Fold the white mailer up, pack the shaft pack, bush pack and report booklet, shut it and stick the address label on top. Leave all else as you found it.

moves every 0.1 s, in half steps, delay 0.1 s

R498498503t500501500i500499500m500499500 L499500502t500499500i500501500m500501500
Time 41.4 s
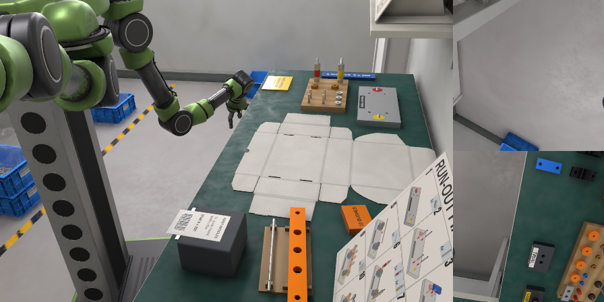C530 R426558290500600500600500502126t500425646i512574647m488574647e431533370 L508703661533588535406533505126t500575645i512426647m488426647e441661585

R519510488495498497500t500505500i500495500m500495500e511526493 L495488490494504491500t500495500i500505500m500505500
R552530467485494493500e526564481 L490468470484512476500
R581550450477490488500i500498500m500498500e537596471 L484448450476522459500i500503500m500503500
R596560445474488486500t500507502i500495501m500495501 L480432438469528447500t500492502i500505501m500505501
R604560452472486485500t500501500i500499500m500499500 L477424431469532440500t500499500i500501500m500501500
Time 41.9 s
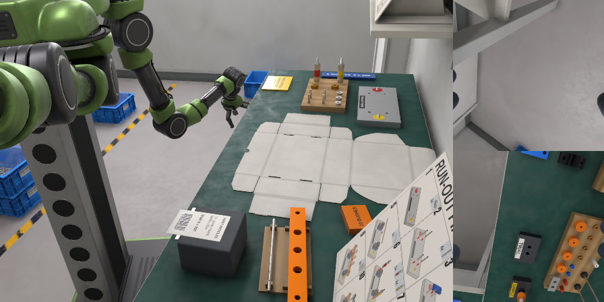C530 R436564284505599491600496506121t500430646i512569647m488569647e435541367 L506697655549584523413549508122t500570646i512431647m488431647e436662583

R607558461472486485500t500507502i500494501m500494501 L476420430469534438500t500493502i500506502m500506502
R611558471473486483500t500512502i500491502m500491502 L478426434475532439500t500502499i500499499m500499499
R614558480474486481500t500498499i500502499m500502499 L481434441479528444500t500502499
R615558490472484480500 L486452455485520460500
R616558500473484478500i500506498m500506498 L492472476492512479500
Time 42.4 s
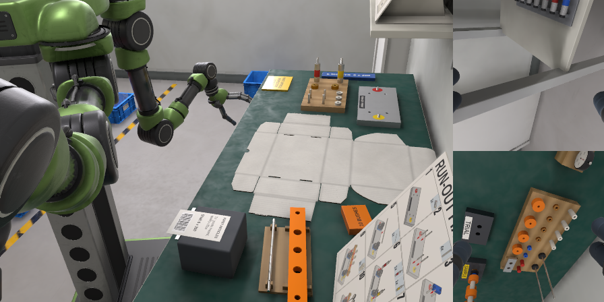C530 R461577275519594472597486518108t500438647i512563648m488563648e445564365 L503681639583556493445583512118t500568646i512433647m488433647e423665574

R617556513472484477500
R614554525473484476500
R588540525480488480500 L498502503498500499500
R550522518489492488500
hold
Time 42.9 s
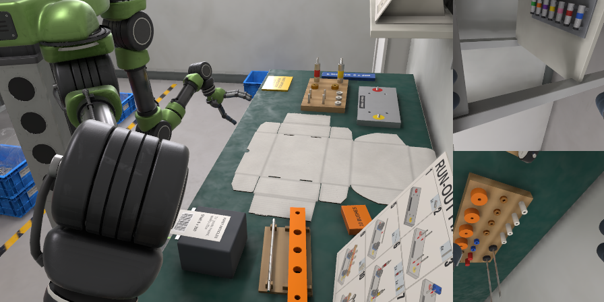C530 R485589278537583458592476532119t500431646i512568647m488568647e454589369 L502679637586551489451586512120t500569646i512432646m488432646e421665572

hold
hold
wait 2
R496496502
R495494504
hold
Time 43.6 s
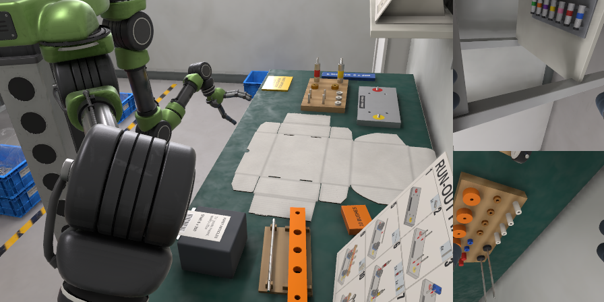C530 R486589278538582458591475533119t500431646i512568647m488568647e454592370 L502679637586550489451586512120t500569646i512432646m488432646e421665572

R496496502
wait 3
R498494503 L499498502
R498488503e500490500 L499492502e500492500
R499476502e500478500 L499480502e500480500
R497464501e500466500 L499468502e500466500
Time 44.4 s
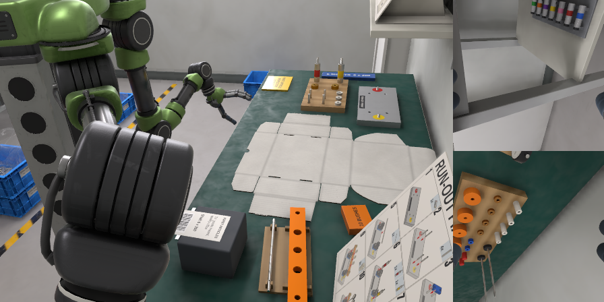C530 R486588278538582458591475533119t500431646i512568647m488568647e454591370 L502678637586550489451586512120t500569646i512432646m488432646e421665572

R497454501e500456500 L499458502e500456500
R496446502e500448500 L497448501e502450501
R498436503e501440498 L497438501e502448504
R498436503e501440498 L499438502e502448504
R498442503e501444498 L499444502e501448503
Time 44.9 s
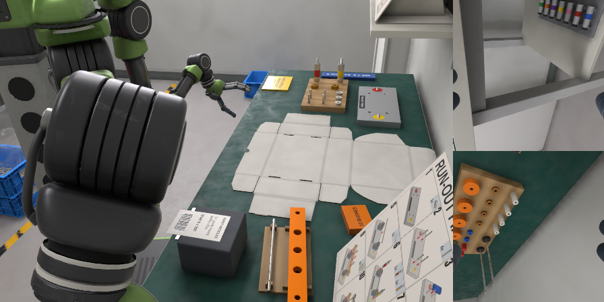C530 R486578278538582458591475533119t500431646i512568647m488568647e454581370 L502668637586550489451586512120t500569646i512432646m488432646e421656572

R499446502e500448500 L499450502e500448500
R499446502e500448500 L499450502e500448500
R497446501e500448500 L499448502e500448500
R496444502e500448500 L497446501e500448500
R496446502e500450500 L497448501e500448500
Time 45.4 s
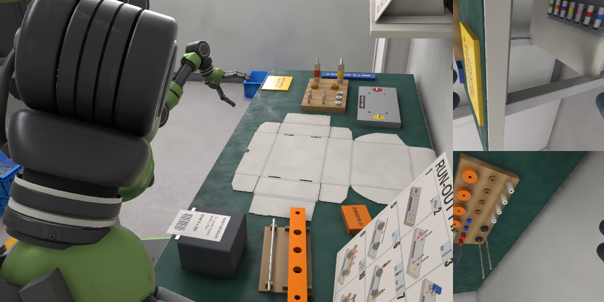C530 R486566278538582458591475533119t500431646i512568647m488568647e454569370 L502656637586550489451586512120t500569646i512432646m488432646e422644573

R498446503e500448500 L496448502e500448500
R498446503e502448501 L498448503e502448501
R498446503e502448501 L499450502e500448500
R498446503e500448500 L499450502e500448500
R499446502e500448500 L499450502e500448500
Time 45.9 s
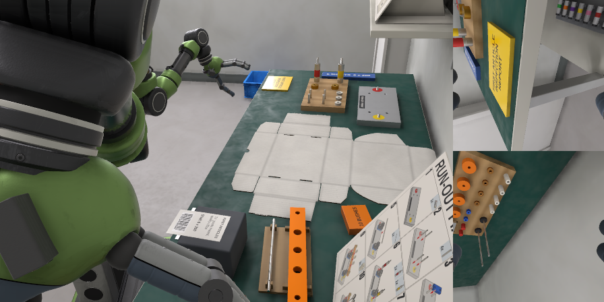C530 R486555278538582458591475533119t500431646i512568647m488568647e454558370 L502644637586550489451586512120t500569646i512432646m488432646e422633573

R497446501e500448500 L499448502e500448500
R496446502e500448500 L499448502e500448500
R496444502e500448500 L499448502e500448500
R498446503e500448500 L497448501e500448500
R498446503e502448501 L497450501e500448500
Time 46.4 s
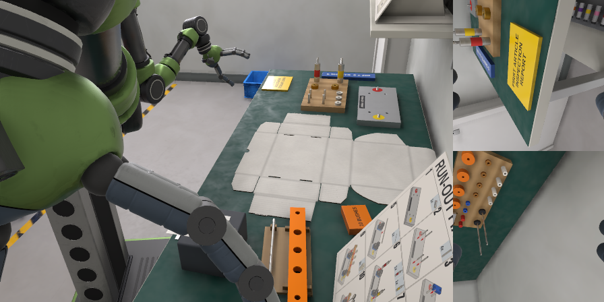C530 R486543278538582458591475533119t500431646i512568647m488568647e454546370 L502633637586550489451586512120t500569646i512432646m488432646e422621573

R498446503e502448501 L497448501e500448500
R498446503e500448500 L498448503e500448500
R496450502e500450500 L498452503e500448500
R496458502e499456502 L498460503e498448496
R496468502e499468502 L499472502e498460496
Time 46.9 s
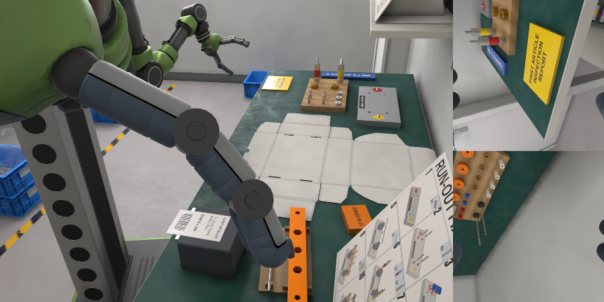C530 R486531278538582458591475533119t500431646i512568647m488568647e454533370 L502621637586550489451586512120t500569646i512432646m488432646e422608573

L499484502e499476497
R499492502
hold
hold
hold
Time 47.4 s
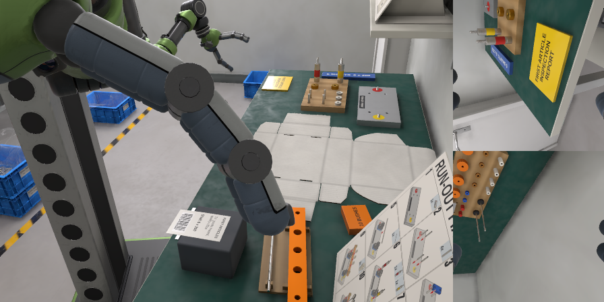C530 R486528278538582458591475533119t500431646i512568647m488568647e454531370 L502618637586550489451586512120t500569646i512432646m488432646e421605572

hold
B500501499
B498508493
B495521482
B492534470
B490545460
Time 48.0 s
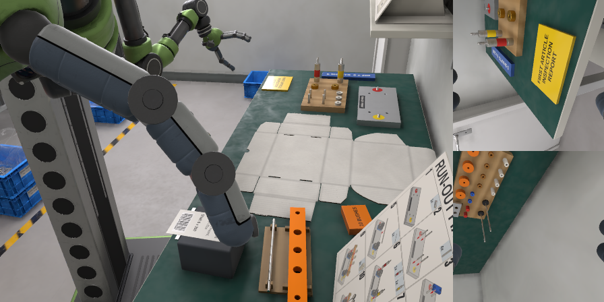C530 R480530278536583457592475531119t500431646i512568647m488568647e450531373 L505618637585551487451586513120t500569646i512432646m488432646e422605576

B488553453
B487558450
B487558449
B489555452
L500498496 B490548457
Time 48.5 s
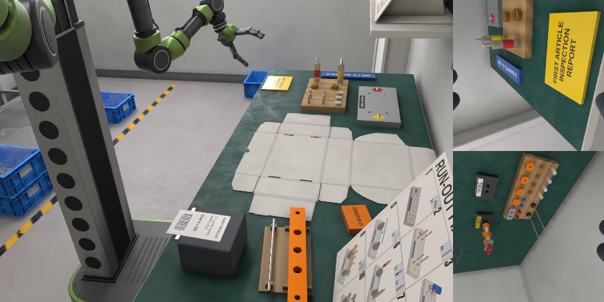C530 R431527299529582451596475514119t500431646i512568647m488568647e419531395 L519618647582550472454586521120t500569646i512432646m488432646e428605600

B492538466
B494525476
B497512488
hold
hold
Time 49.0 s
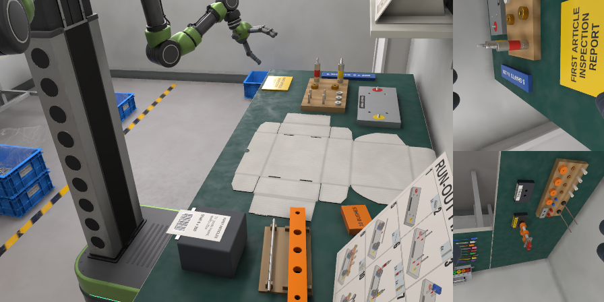C530 R404527316523582448597475504119t500431646i512568647m488568647e402531412 L531618651578550463457586526120t500569646i512432646m488432646e434605614

R498502496
hold
hold
hold
hold
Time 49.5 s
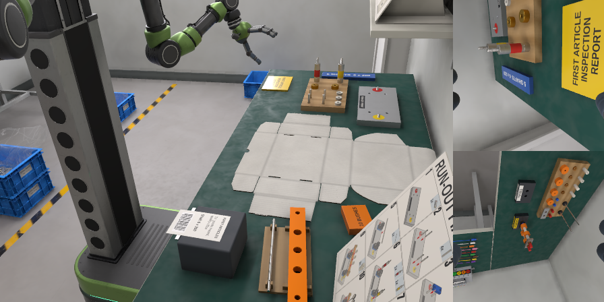C530 R404528314523582448597475503119t500431646i512568647m488568647e402531411 L531618650578550463457586527120t500569646i512432646m488432646e434605613

hold
hold
hold
hold
hold
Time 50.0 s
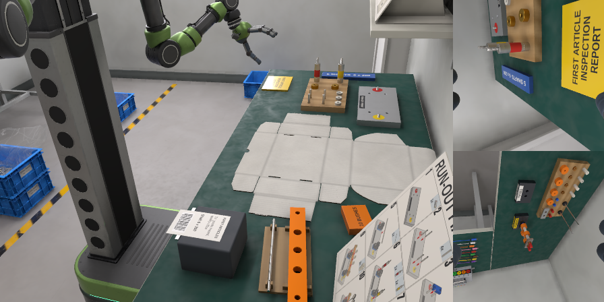C530 R404528314523582448597475503119t500431646i512568647m488568647e402531411 L531618650578550463457586527120t500569646i512432646m488432646e434605613

R539518510503498495500 L530502472494504501500
R579542517506496490500 L561504437492510502500
R611560523507494488500 L584506409491514504500
R623562526509492486500 L589506400491514504500
R624562529507492488500 L590504396492514505500
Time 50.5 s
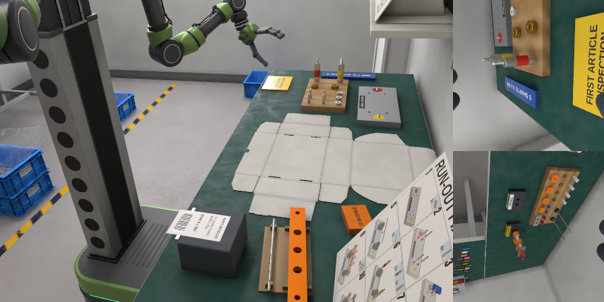C530 R415534316528583451596471504119t500431646i512568647m488568647e407534413 L539618641576550458457587525120t500569646i512432646m488432646e437604615

R623562533506490487500 L590500391496514507500
R624564536507490488500 L588496387498514511500
R627566538507490488500 L588492383501512517500
R632566538512492489500 L586492379504510519500
R633570541514494490500 L584490375507506519500
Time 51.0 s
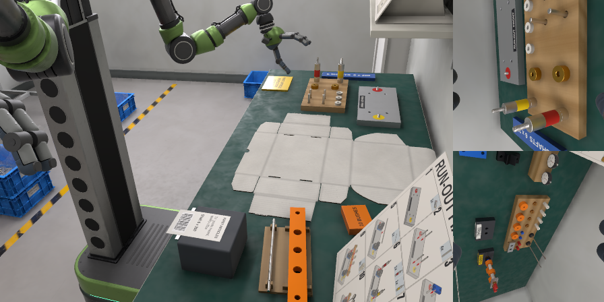C530 R443549323538582458592462509119t500431646i512568647m488568647e419543418 L559619616567554449453584527120t500569646i512432646m488432646e452601616

R632570546512494489500 L577490374508504517500
R629572551509494486500 L571490372509500513500
R625572557506494487500 L564492368506498509500
R622572561504496486500 L558494367501494506500
R621574567503496488500 L553498363497490505500
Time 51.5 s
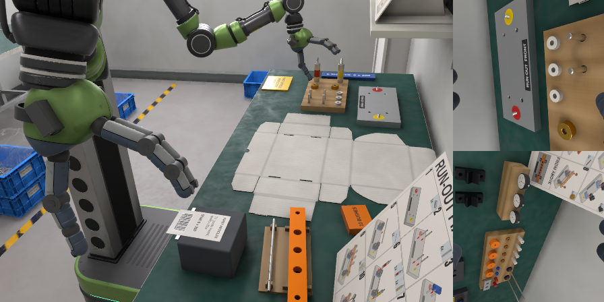C530 R473565332547582466588454510119t500431646i512568647m488568647e430549424 L576617587559564451444576533120t500569646i512432646m488432646e471594609

R619574570503498488500 L547506362494486506500
R617572576503498488500 L541518365498484506500
R615572580503498488500 L537532370506482506500
R615570584503498488500 L535544378518486502500
R613568588505498489500 L532550393523490498500
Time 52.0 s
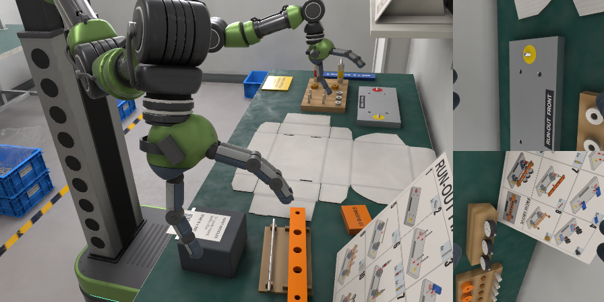C530 R500582348555578469583445510119t500431646i512568647m488568647e439558435 L587620557560567457437573527120t500569646i512432646m488432646e482587596

R608566594506498490500 L520536427519496496500
R602566600508498491500
R596562606508498491500
R591560614511498490500
R584560622513498487500
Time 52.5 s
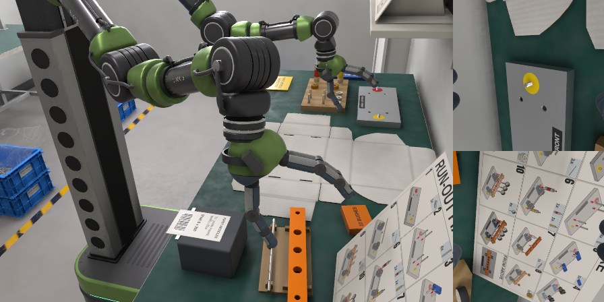C530 R524598368561575474579439508119t500431646i512568647m488568647e447565447 L592628542563571468437571533120t500569646i512432646m488432646e487580586

R576560626516498486500
R568558628516500486500 L499500502
R561556631517500487500
R556554632516500489500
R553552633515500491500
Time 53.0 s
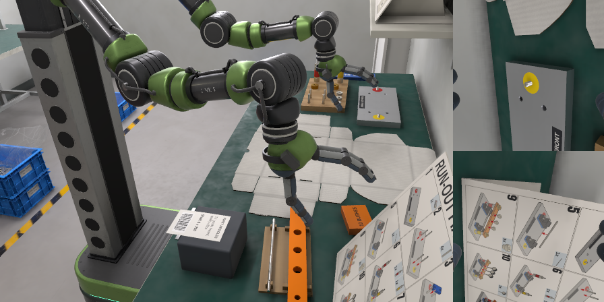C530 R542611396568571482573431501119t500431646i512568647m488568647e450574459 L592628542563571468437571533120t500569646i512432646m488432646e487580586

R551550629515500495500
R550550626514500497500
R549552621512500500500
R545548612509500501500
R529534578
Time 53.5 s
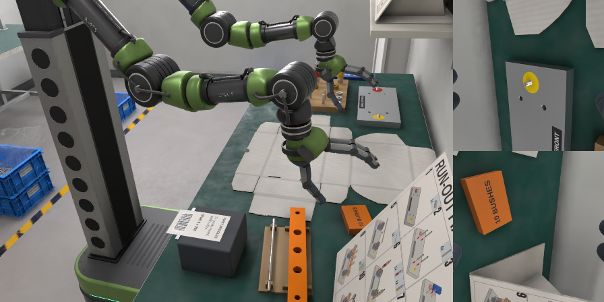C530 R554623424570570489570429493119t500431646i512568647m488568647e452579471 L592628542563571468437571533120t500569646i512432646m488432646e487580586

R513514539503500499500
R501502513
hold
hold
hold
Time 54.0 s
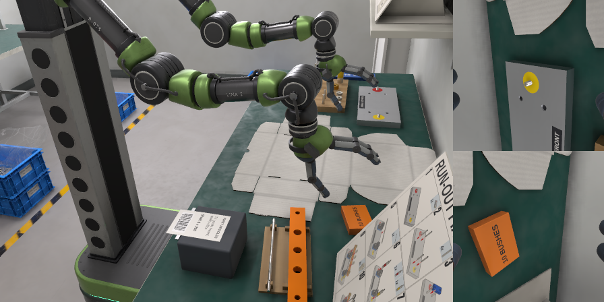C530 R558628434570571491570429491119t500431646i512568647m488568647e453579475 L592628542563571467437571533120t500569646i512432646m488432646e487580586

hold
L499496502
hold
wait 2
R496518500 L494516501
R494536498 L491536499
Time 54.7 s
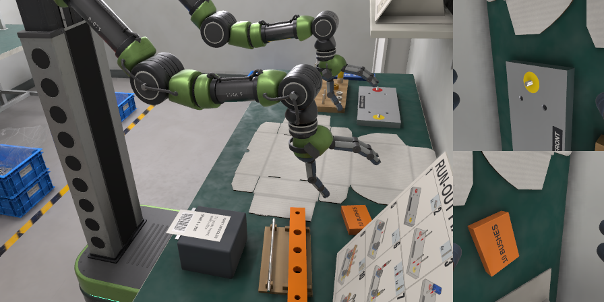C530 R558628434570571491570429491119t500431646i512568647m488568647e453579475 L592628542563571467437571533120t500569646i512432646m488432646e487580586

R491546499 L489548498
R493542500 L491544499
R496534500 L493534500
R497526501 L494526501
R497514501 L497514501
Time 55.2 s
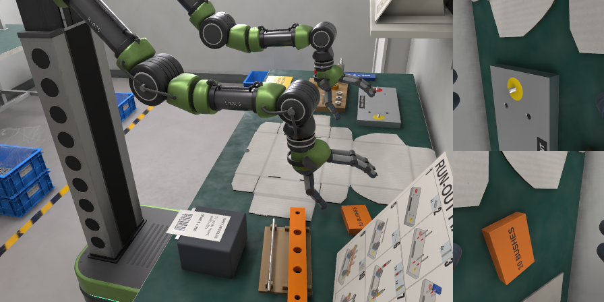C530 R557636433570571491570429491119t500431646i512568647m488568647e452580475 L591636542563571467437571533120t500569646i512432646m488432646e486581586

hold
hold
hold
R484500506t500498499 L484500506
R466500512 L466500512
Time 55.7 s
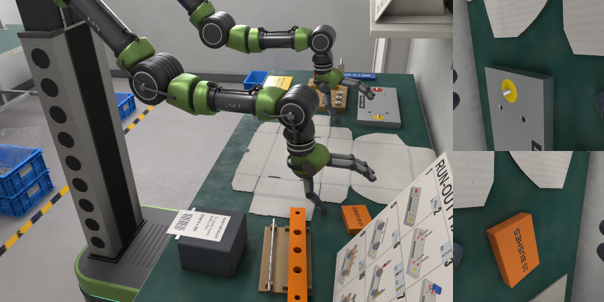C530 R557638433570571491570429491118t500432646i512568647m488568647e453580475 L591638542563571468437570533119t500568646i512432646m488432646e486581586

R446500518 L446500518t500502499
R432498521t500496499 L432498521t500503499
R426498524 L427498522t500504499
R425498526t500496499 L424500523
R425500526 L426500524t500504499
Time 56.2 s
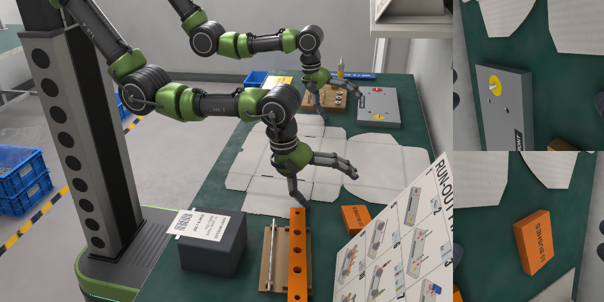C530 R546638436570571491570429491119t500432646i512568647m488568647e442589479 L580638545563571467437571533118t500568646i512432646m488432646e475590590

R425502526t500497499 L424502523
R425500526 L424502523
R423500525 L424500523
R424500523 L424500523
R426500524t500497499 L424500523
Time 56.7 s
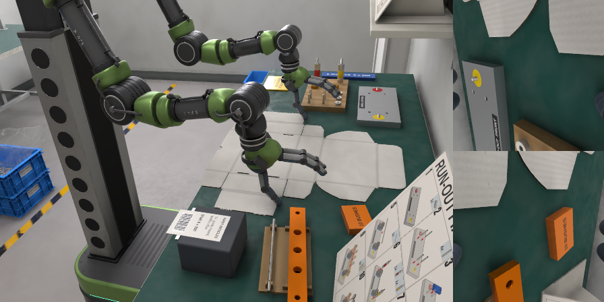C530 R530638441570571491570429491119t500431646i512568647m488568647e428597486 L564638550563571468437571533119t500568646i512432646m488432646e461598595

R426500524 L424502523t500504498
R427500525 L426502524
R434500522 L435502520
R446500518 L446500518t500504499
R466500512 L466500512
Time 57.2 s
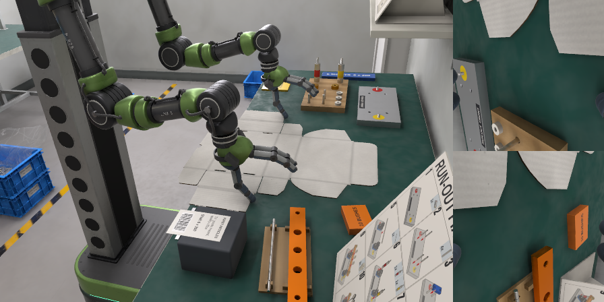C530 R515638446570571491570429491119t500431646i512568647m488568647e414602492 L548638555563571467437571533120t500569645i512432646m488432646e446603601

Rt500497499
L494502501
R497502501
L497502501500498500500
hold
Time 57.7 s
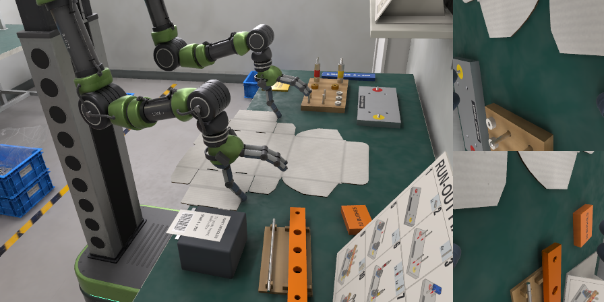C530 R511638448570571491570429491119t500431645i512568647m488568647e411603494 L545638556563571468437571533120t500569645i512432646m488432646e443603602

hold
R506486499t500502499i500496500m500496500 L500474496498502499500t500498499i500505500m500505500
R511472498t500511500i500488500m500488500 L499448490498506499500t500489500i500513500m500513500
R511460498501498498500t500513500i500488500m500488500 L480434480498514496500t500487500i500513500m500513500
R506460499500494496500t500513500i500488500m500488500 L450442471499522494500t500487500i500512500m500512500
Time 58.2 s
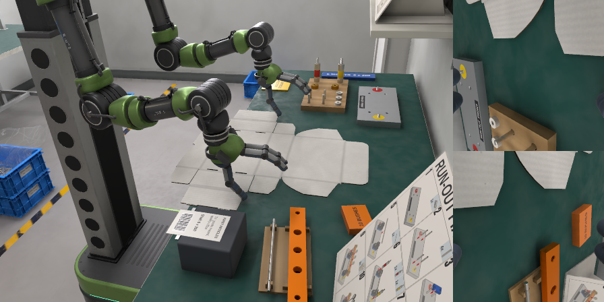C530 R512636447570571491570430491113t500434645i512564647m488564647e412603493 L545634555563570467438571533113t500567645i512437646m488437646e444603602

R500470500502488494500t500512500i500488500m500488500 L421462460502528494500t500488500i500513500m500513500
R498480499500482493500t500512500i500488500m500488500 L408478454503530492500t500487500i500513500m500513500
R502488497502478489500t500513500i500488500m500488500 L402492452502532494500t500487500i500513500m500513500
R508492498505474489500t500512500i500488500m500488500 L401500451502534497500t500487500i500512500m500512500
R513496499506470487500t500503500i500498500m500498500 L402504450500534500500t500497500i500503500m500503500
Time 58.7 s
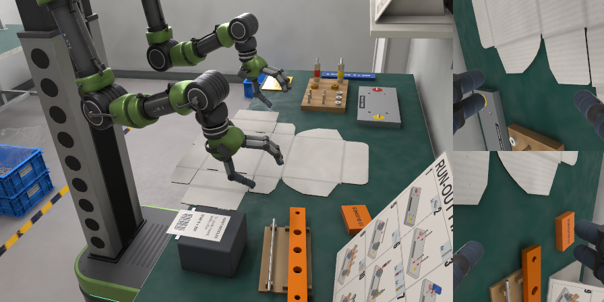C530 R513630447574568499568426497075t500453645i512545647m488545647e413602492 L529626546558568456449573545073t500547645i512456646m488456646e435604604

R517498499507470485500t500512499i500490499m500490499 L402508450499536502500t500488499i500510499m500510499
R519500500507468485500t500501500i500499500m500499500 L403510451501536503500t500499500i500501500m500501500
R521502501507468485500t500512498i500490499m500490499 L402512452501536503500t500488498i500509499m500509499
R522506502505468484500t500500501i500499500m500499500 L402514452502536504500t500500501i500500501m500500501
R521508504505468484500 L402516452502536504500
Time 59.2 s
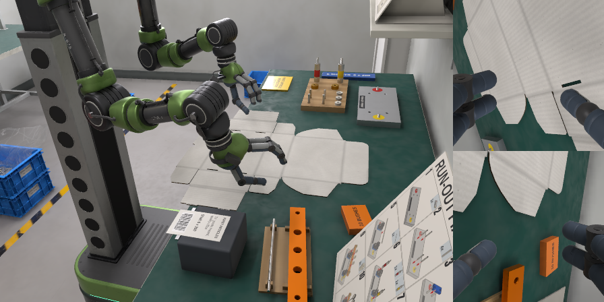C530 R517630447578558522558419509052t500466645i512535646m488535646e417601487 L505628534542569441463572559051t500534644i512466646m488466646e426605610

R522510507505468484500 L404520454503536507500
R522510507505470484500t500498500 L407526456503536507500
R522512507505470484500 L415536458505534508500i500499500m500499500
R521512508503470483500 L424546464506534506500
R520514510502472485500 L443546474506526506500
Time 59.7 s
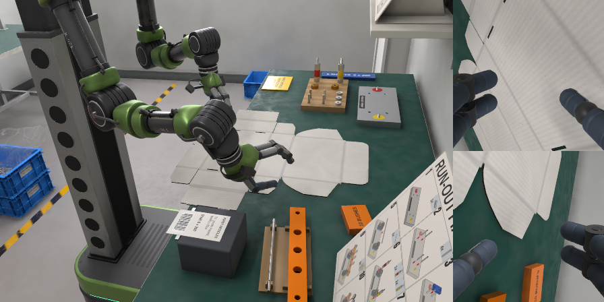C530 R522632449577549541546413517055t500463646i512535646m488535646e420599483 L486633524525572435476569568054t500536646i512465647m488465647e424605613

R517514511502474485500 L465544485503518502500
R514514511501476487500 L483536494
R512514510502480489500 L493532500
R513518513501486491500 L497526501
R515522517500492496500 L499524502
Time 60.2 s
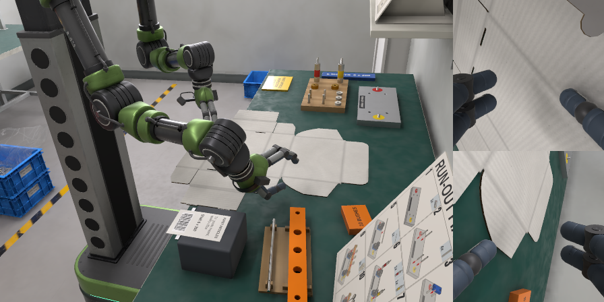C530 R526636451572539557532408523055t500463645i512535646m488535646e425596478 L478643520515574435484567572054t500536646i512465647m488465647e424605614

R512518515 L499518502t500501500
R506508509500498500500 Lt500502500
R501502503
Lt500503500
hold
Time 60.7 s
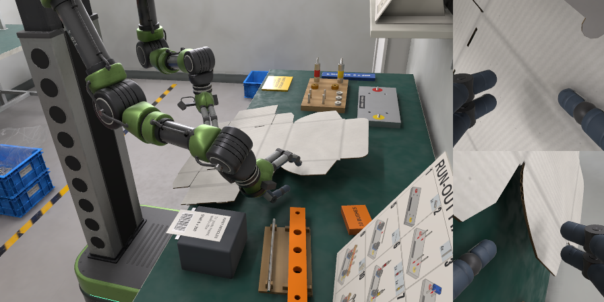C530 R528639453570538560529407524055t500463645i512535646m488535646e427596478 L478646520515574435484567572053t500535645i512465647m488465647e424605614

R500498504 Lt500504500
R508504517
R516508534499500497500
R522510544 Lt500505501
R522508547
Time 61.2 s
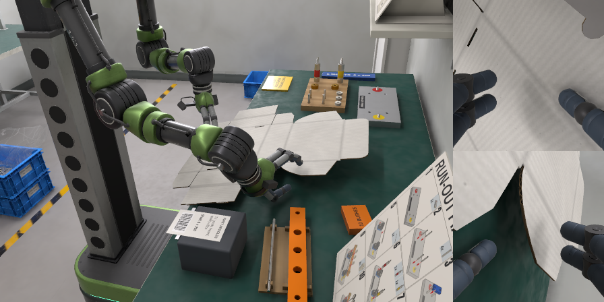C530 R530640455570538560529407524055t500463645i512535646m488535646e427596478 L478646520515574435484567572053t500535645i512465647m488465647e424605614

R521504549
R519500548 L499498502
R511494535499498497500 L501484503t500504500
R502488520499496494500 L506466502
R496486507498494492500 L527452495500502500500
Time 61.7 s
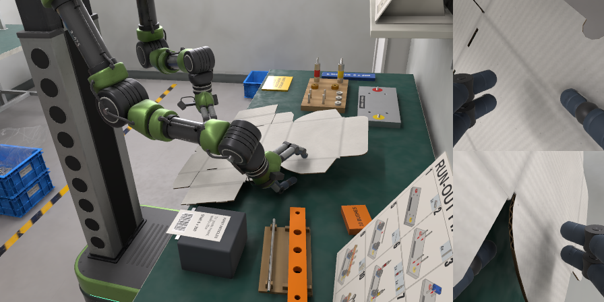C530 R534641465571537560528407525055t500463645i512535646m488535646e427597482 L478645520515574435484567572055t500537646i512465647m488465647e424605614

R493484503496494491500 L549448490500508500500t500501500
R492486502496494491500t500501500 L571464488500520500500t500498500
R492486502495496492500 L587486493500530500500t500497500
L595502499500536500500
R496492502499498497500 L592508501500538500500t500498500
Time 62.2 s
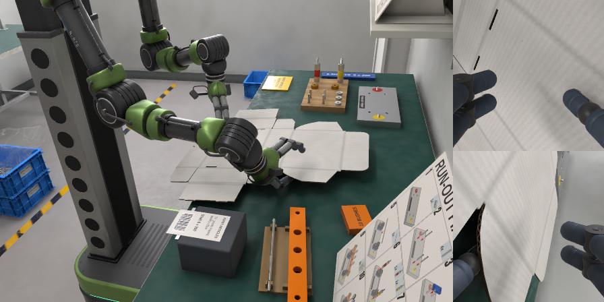C530 R533638466570534563521406528055t500463645i512535646m488535646e425598483 L489637518508574433491567574057t500539646i512465647m488465647e431605605

L573518501500530500500
L547528501501520498500
L521536501501510498500
Rt500501500 L506536502
L500526500
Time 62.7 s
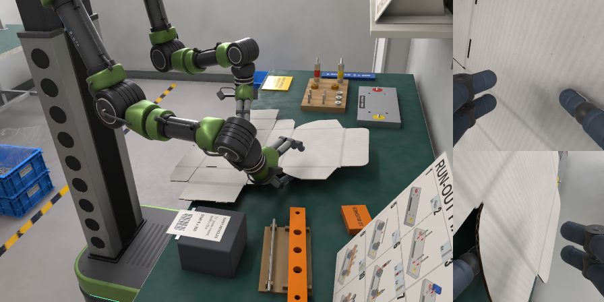C530 R533637466570533563519406528055t500463646i512535646m488535646e425598483 L504642518494574433506567574053t500535645i512465647m488465647e441603597

L500516500t500505501
R502498501t500503500 Lt500507501
Rt500504500 Lt500509502
Rt500505500 Lt500510502
Lt500511502
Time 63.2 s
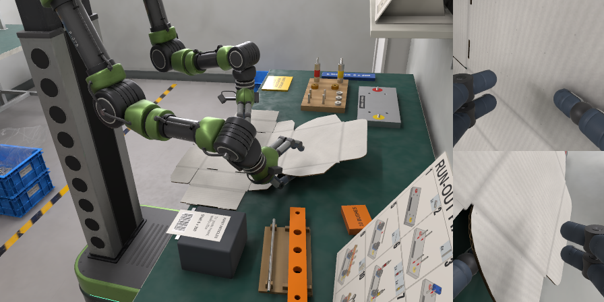C530 R533637466570533563519406528057t500461646i512535646m488535646e425598483 L504645519494575434507566575049t500531644i512465647m488465647e441603597

Rt500505499 Lt500512502
R497494501498500499500t500505499 L497508498t500513502
R489480502495494490500t500505499 Lt500514502
R480466506490486479500t500505499 Lt500515502
R470456510487482473500 Lt500516502
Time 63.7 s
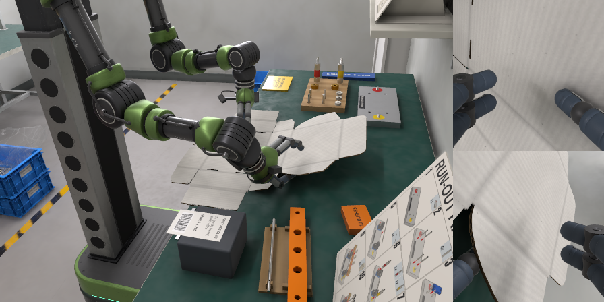C530 R533637467570532564517406529055t500463646i512535646m488535646e424598484 L504644518494575434507566575050t500532645i512465647m488465647e441603597

R465454511486480470500 Lt500517502
R461454513484480469500 Lt500517501
R458458514484480469500 Lt500518501
R454462516486486470500 Lt500518501
R452466517487494468500t500504500 Lt500519501
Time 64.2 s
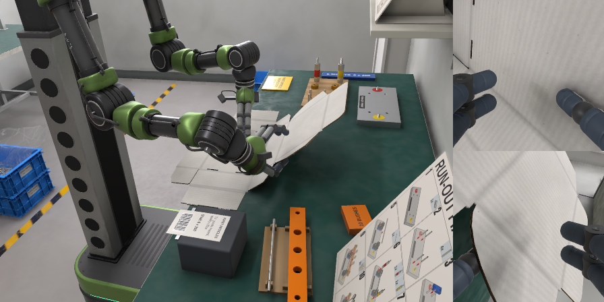C530 R525627469567524570491409540055t500463645i512535646m488535646e417601487 L504644518494575434507566574051t500533645i512465647m488465647e441603597

R449470517490498468500
R446474518490500468500 Lt500520501
R443478519490500468500
R442484520490500468500 Lt500521500
R439490521490500468500 Lt500521500
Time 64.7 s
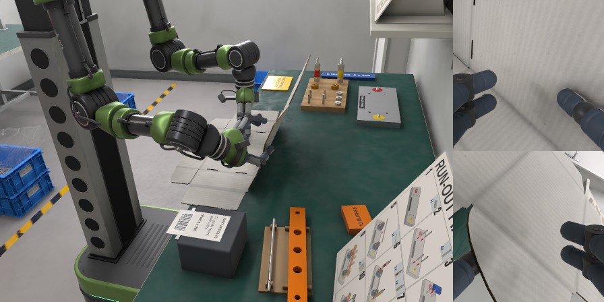C530 R514621472569514571468418547054t500464645i512535646m488535646e403604496 L504644518494575434507566574052t500534645i512465647m488465647e441603597

R439494521490500468500 Lt500522500
R439500521491500469500
R443504519490500470500 Lt500522500
R457506515493500477500t500502500
Lt500523500
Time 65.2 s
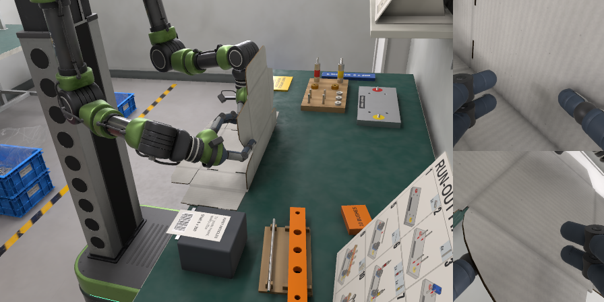C530 R500620477571501570448433554053t500465645i512535646m488535646e389605509 L504644518494575434507567574053t500535645i512465647m488465647e441603597

R509498501502500504500
R536494492506500520500t500501500
R552494485508500529500 Lt500523500
R555496485510502530500 Lt500524500
R553502484510502530500
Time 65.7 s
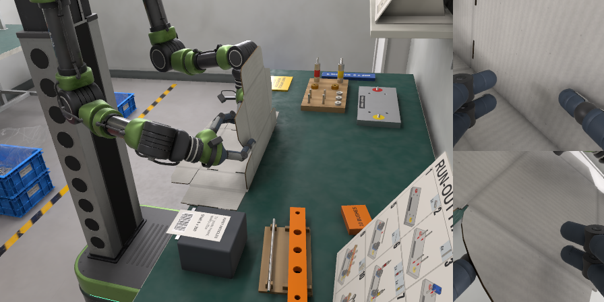C530 R503619476571504570452430552053t500465646i512535646m488535646e393605505 L504644518494575434507567574053t500535645i512465647m488465647e441603597

R550504484510500530500t500499500
R549508486508500529500
R548510488508500529500 Lt500525500
R548514488508500529500t500499500
R546518487508500529500
